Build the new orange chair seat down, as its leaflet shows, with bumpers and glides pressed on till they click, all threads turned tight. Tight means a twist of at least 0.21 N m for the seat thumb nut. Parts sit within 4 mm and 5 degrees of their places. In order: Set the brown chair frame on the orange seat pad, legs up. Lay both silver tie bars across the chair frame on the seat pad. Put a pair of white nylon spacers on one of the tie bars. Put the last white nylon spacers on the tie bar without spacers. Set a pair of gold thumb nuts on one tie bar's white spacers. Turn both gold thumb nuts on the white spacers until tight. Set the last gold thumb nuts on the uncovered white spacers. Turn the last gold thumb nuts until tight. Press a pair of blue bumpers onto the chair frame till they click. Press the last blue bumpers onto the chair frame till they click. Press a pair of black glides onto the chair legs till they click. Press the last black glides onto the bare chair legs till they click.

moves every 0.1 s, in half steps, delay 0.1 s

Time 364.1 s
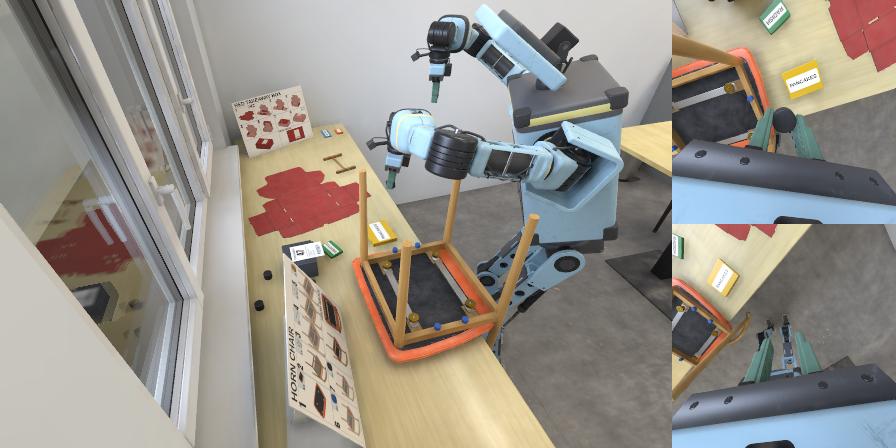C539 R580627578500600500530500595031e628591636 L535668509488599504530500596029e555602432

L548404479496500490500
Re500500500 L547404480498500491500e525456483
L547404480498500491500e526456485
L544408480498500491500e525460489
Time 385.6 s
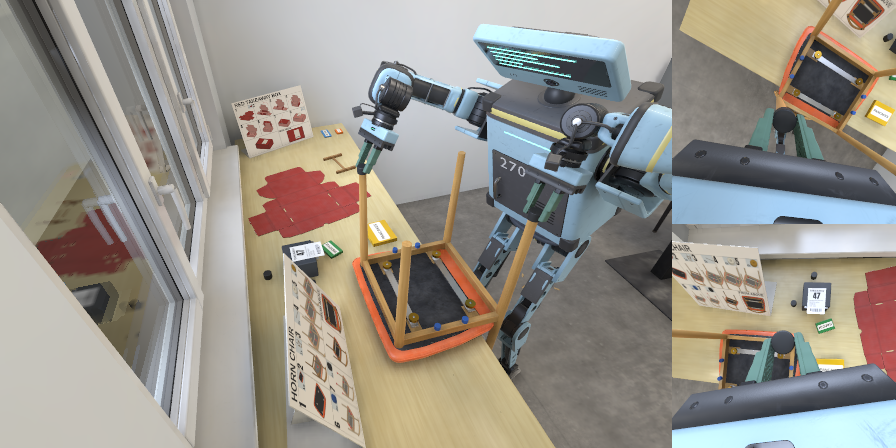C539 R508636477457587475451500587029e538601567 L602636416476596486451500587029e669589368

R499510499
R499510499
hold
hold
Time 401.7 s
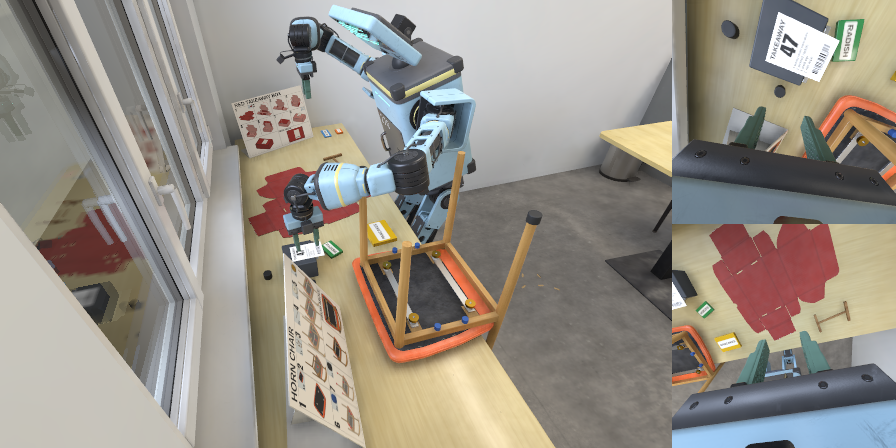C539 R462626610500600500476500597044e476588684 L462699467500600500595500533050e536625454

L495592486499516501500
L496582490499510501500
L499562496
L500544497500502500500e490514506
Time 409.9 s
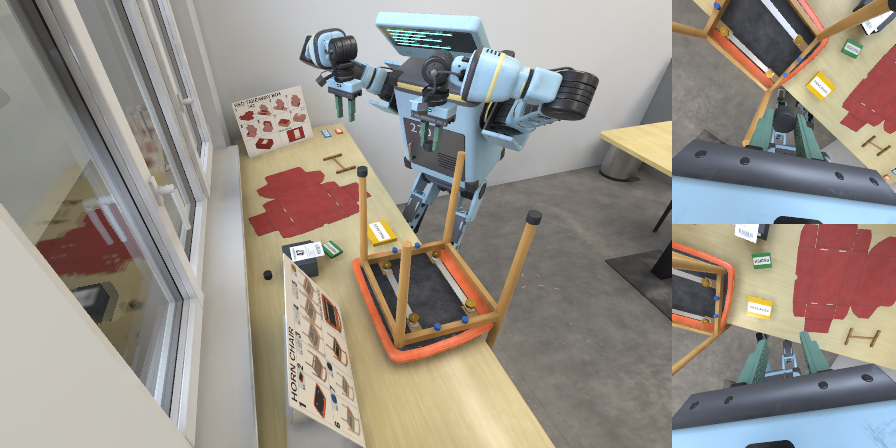C539 R499626547500600500430500571044e472588618 L557626488500600501430500571029e628586462

B517518543
B521523555
B524527564
B526529570
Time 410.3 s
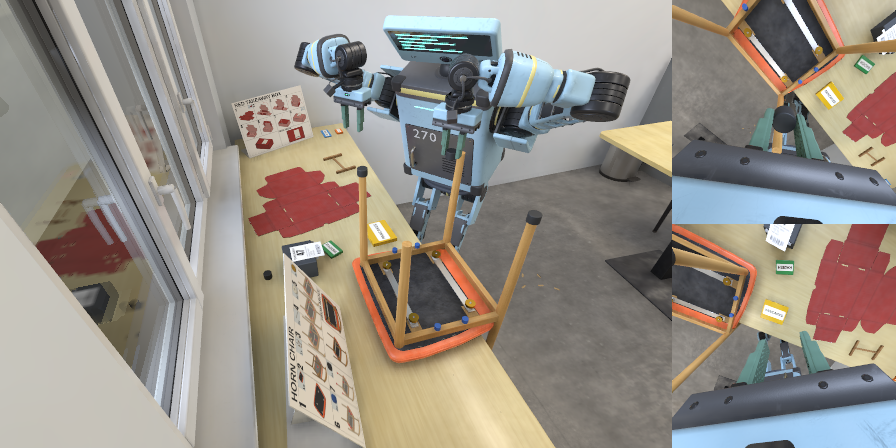C539 R506626522500600500420500560044e470588593 L572626472500600501421500561029e643586457

B526530572
B526529571
B525528568
B523525561
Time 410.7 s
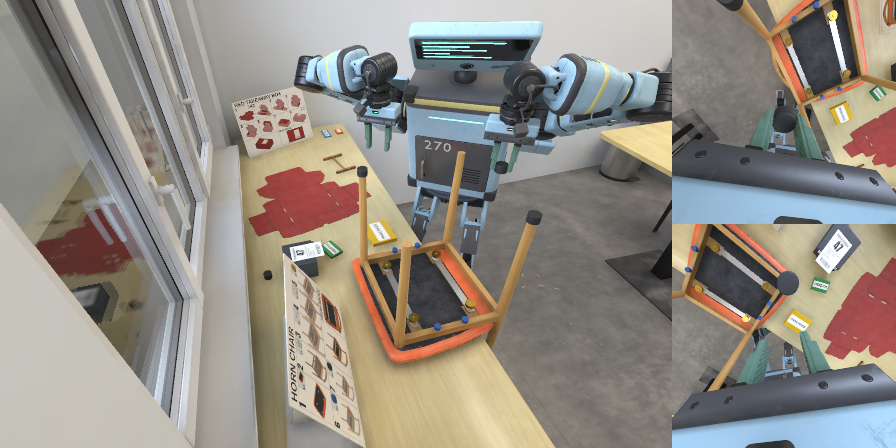C539 R523626486500600501409499542044e473588549 L598626452500600501409499542029e671586453

B519521552
B514516540
B509510526
B504504511
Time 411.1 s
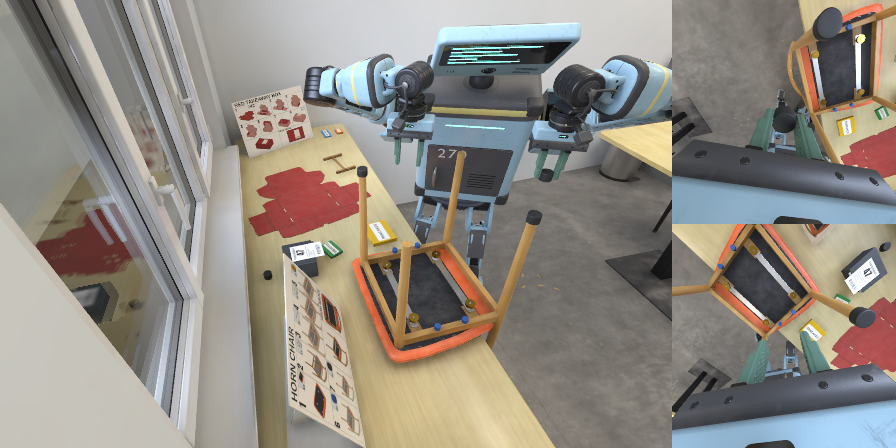C539 R540626465499600501404499528044e481588516 L619626442500600501404499529029e692586454

hold
hold
hold
hold
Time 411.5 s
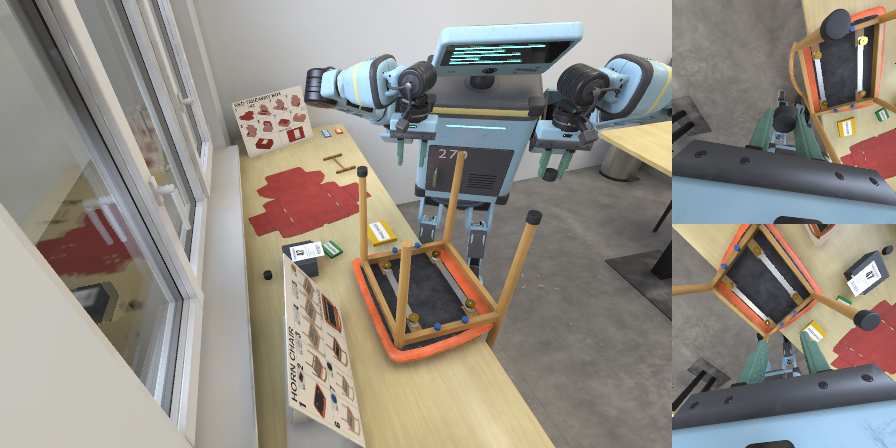C539 R540626465500600500404500527044e482588513 L619626442500600501404500528029e695586454

hold
hold
hold
R476502503500504500506
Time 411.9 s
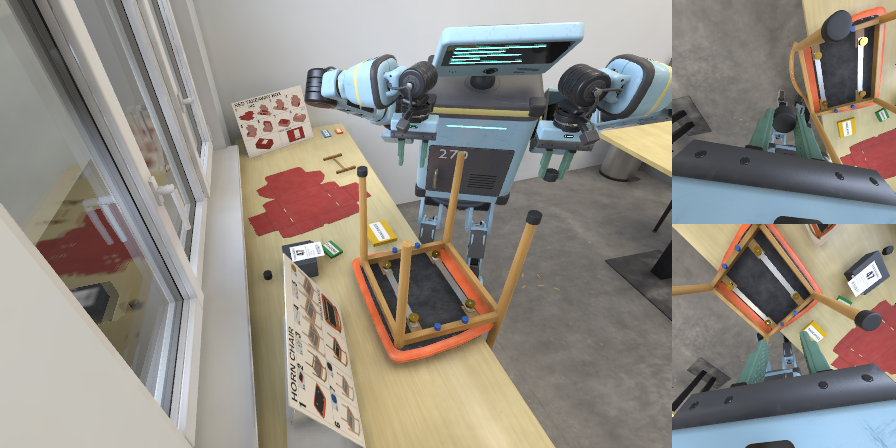C539 R540626464500600500404500527044e482588513 L620626442500600501404500528029e695586454

R449502505500506500500
R422504508500510500500
R404506510500512500500
R393506512500514500500e457530560
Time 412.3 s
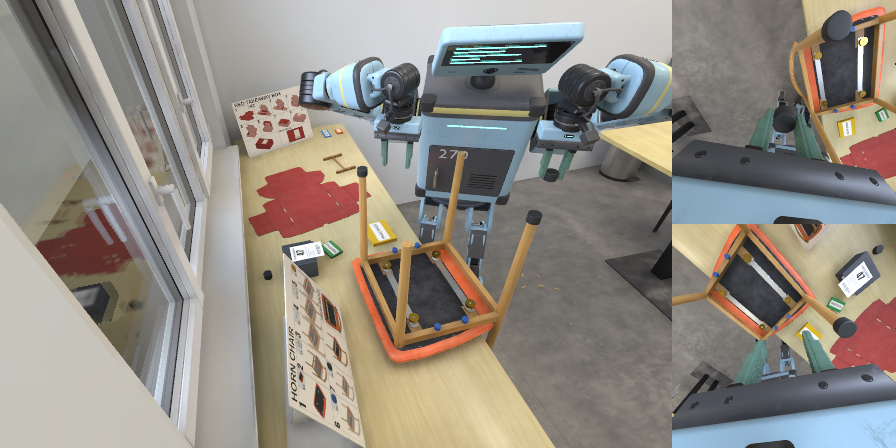C539 R528627465500600500406500533050e477592518 L620626442500600501404500528029e695586454

R392506510500514500500e464526559
R392506510500514500500e470526553
R392508510500514500500
R392504510499514501500
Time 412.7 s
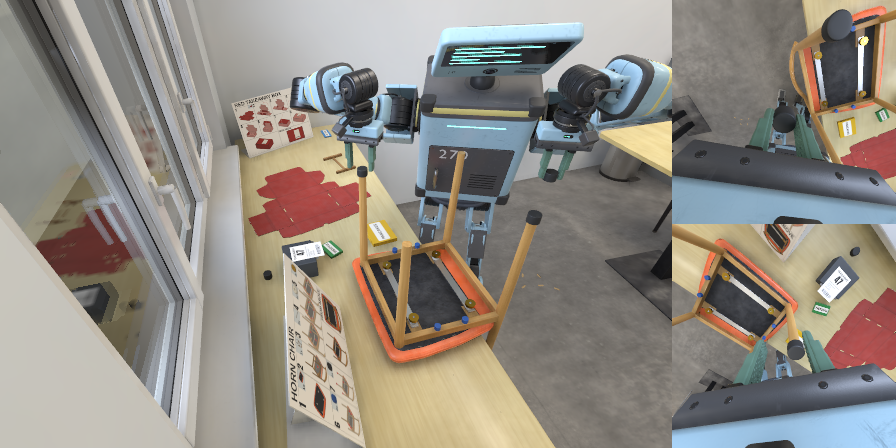C539 R504628467500600500410500543050e469598530 L620626442500600501404500528029e695586454

R392506510501514501500
R392506510501514501500
R393506509499514501500e490516531
R392506510499514501500e493508525
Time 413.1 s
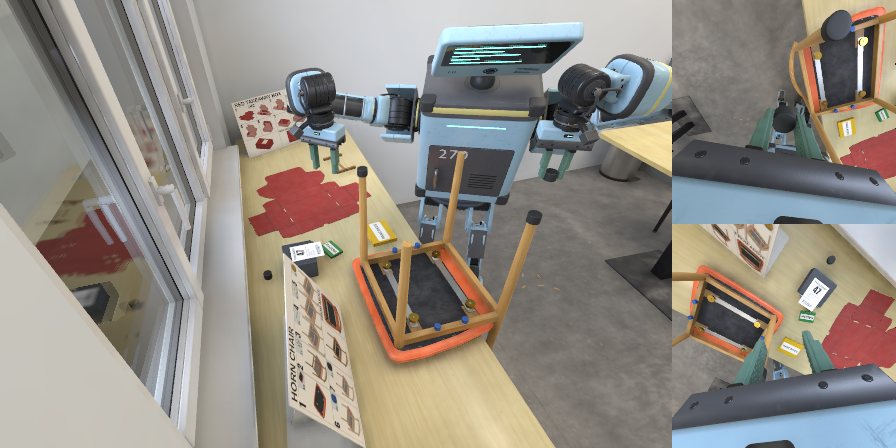C539 R480630469501600500415500552050e465604538 L620626442500600501404500528029e695586454

R392506510501514501500
R392506510501514501500
R392508507499514501500
R392510507499514501500
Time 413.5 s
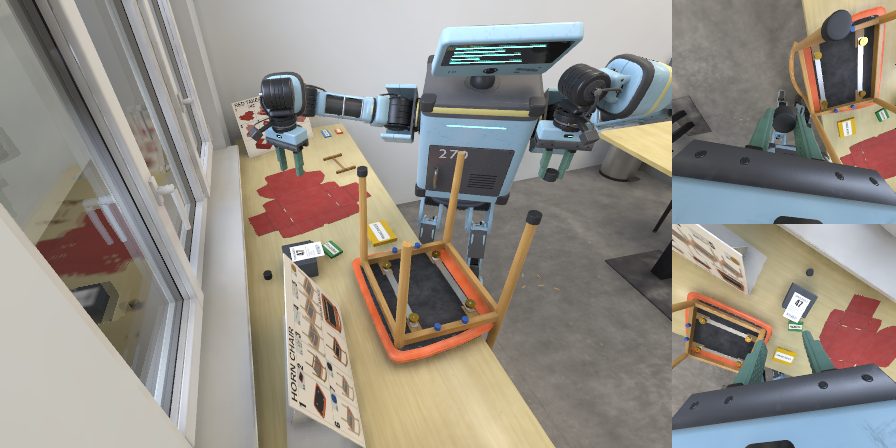C539 R456631472501600500421500561050e463607542 L620626442500600501404500528029e695586454

R395518508500514503500
R400534508500512503500e502502487
R407552507500510503500
R423570504499510501500
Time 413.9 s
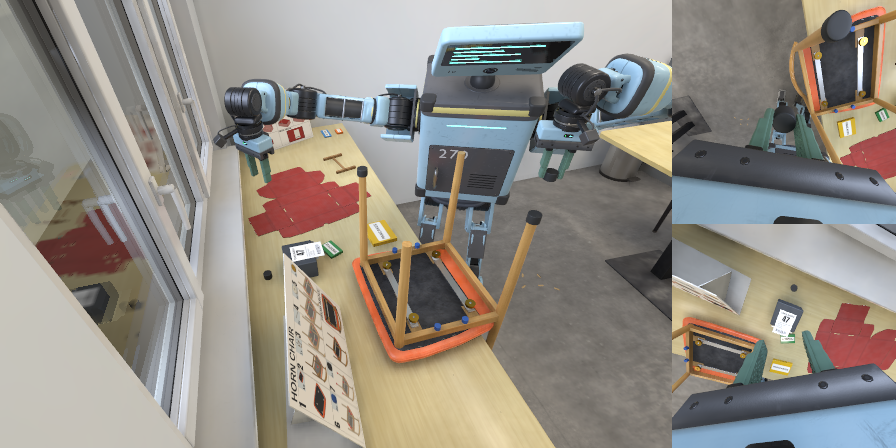C539 R434637474501600500427500568050e463608540 L620626442500600501404500528029e695586454

R440588502499508501500
R459598502500506503500
R477604501
R492606499
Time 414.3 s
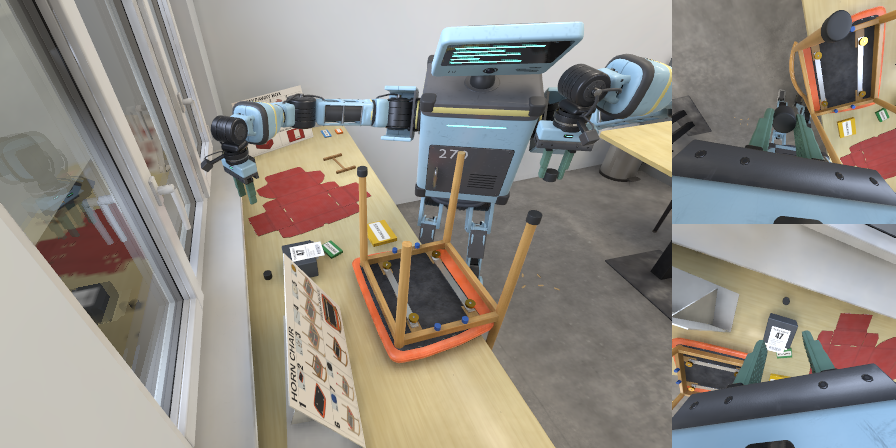C539 R422656474500600500431500572050e462614539 L620626442500600501404500528029e695585454

R497608500e494530511
R500608497e497526505
R500608500
R500608500
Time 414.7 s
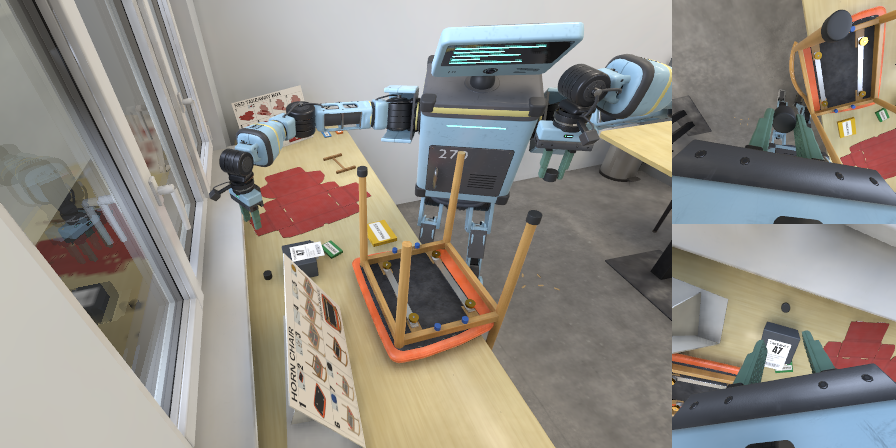C539 R421680474500600500431500572050e461621541 L620626442500600501404500528029e695586454

R500608500
R500606500
R500604500
R499596499e507532472
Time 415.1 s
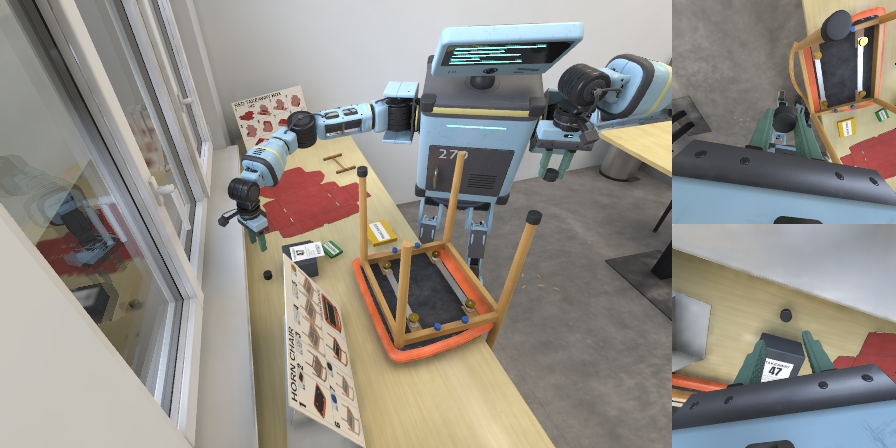C539 R421704474500600500431500572050e461629538 L620626442500600501404500528029e695586454

R499586499
R500564500
R501546501
R500522500
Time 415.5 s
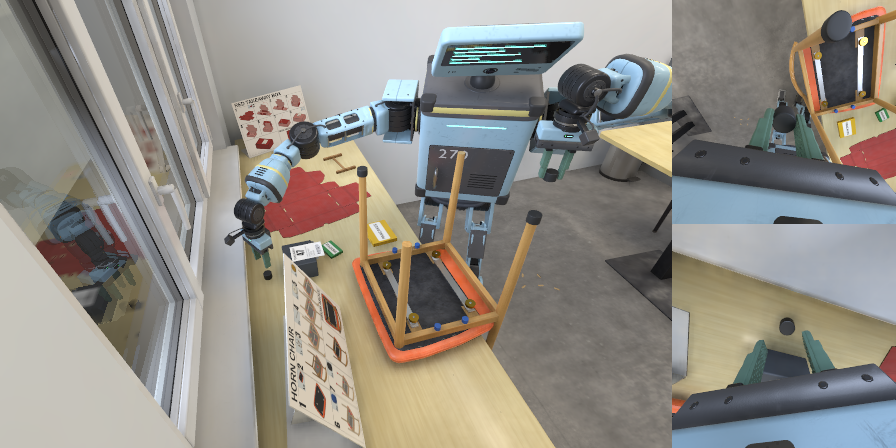C539 R421721474500600500431500572050e463636533 L620626442500600501404500528029e695586454

hold
hold
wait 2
R500516503
R501532507
